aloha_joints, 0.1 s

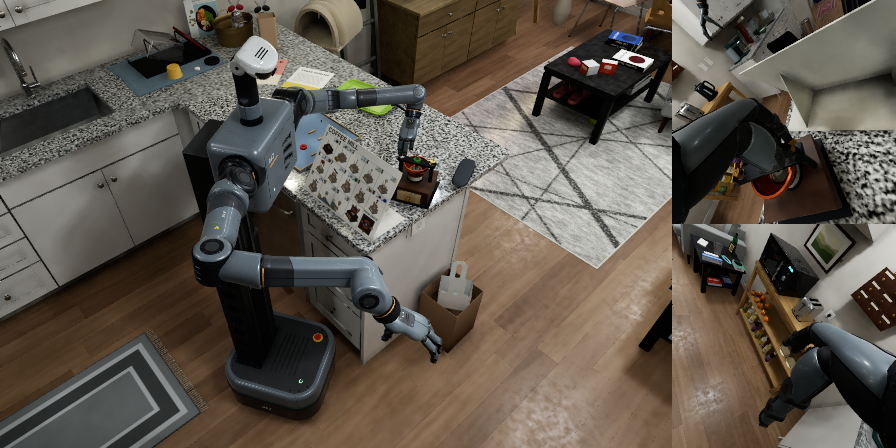R joints 52 93 -53 98 86 -51 20, 628 -445 399, 0 0 -100, 100 7 0, 96, tips 16 -13 122, 29 106 123, 6 107 124, -18 107 121. L joints 5 60 9 73 96 -103 -97, 407 539 196, -3 -4 -100, -8 100 -4, 8, tips 17 -34 124, 25 -61 125, 6 -56 125, -14 -43 56. Torso joints 926. Base. Camera 686 -1133 1494, -23 66 -71, 95 30 -2
[0.083, 1.052, 0.163, 1.271, 1.679, -1.799, -1.698, 0.08, 0.017, -0.034, 0.124, 0.025, -0.061, 0.125, 0.006, -0.056, 0.125, -0.014, -0.043, 0.056, 0.912, 1.616, -0.917, 1.708, 1.500, -0.886, 0.343, 1.00, 0.016, -0.013, 0.122, 0.029, 0.106, 0.123, 0.006, 0.107, 0.124, -0.018, 0.107, 0.121, 0.926, 0.000, 0.000, 0.000]

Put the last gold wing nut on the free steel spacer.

[0.088, 1.047, 0.156, 1.261, 1.672, -1.794, -1.706, 0.00, 0.018, -0.046, 0.120, 0.024, -0.054, 0.123, 0.006, -0.051, 0.122, -0.013, -0.043, 0.056, 0.912, 1.616, -0.918, 1.707, 1.500, -0.886, 0.343, 1.00, 0.017, -0.012, 0.122, 0.029, 0.107, 0.123, 0.006, 0.107, 0.124, -0.018, 0.107, 0.121, 0.926, 0.000, 0.000, 0.000]
